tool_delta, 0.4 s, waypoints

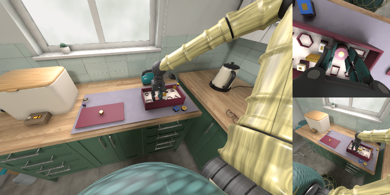R 76 495 542, 0 100 0, -98 0 -21, 35. Base. Head -20 42. Camera 583, 0 67 74, 100 0 0

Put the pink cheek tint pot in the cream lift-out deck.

R500501504500500500490 B500500500
